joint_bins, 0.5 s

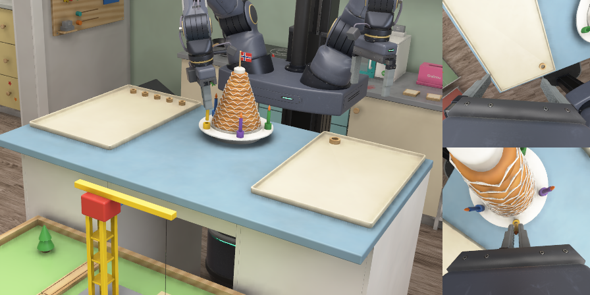R joints -9 55 16 71 -25 69 -102, 539 -25 105, -12 12 -99, 71 71 0, 9. L joints 9 15 -11 90 -17 69 -44, 432 400 218, 0 0 -100, -50 -87 0, 110. Torso joints 461. Base. Camera 2039 865 704, -80 -45 -39, -50 86 5

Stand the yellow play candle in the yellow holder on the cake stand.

132 134 127 131 127 118 126 14 128 128 128 128 128 128 128 254 128 128 128 128
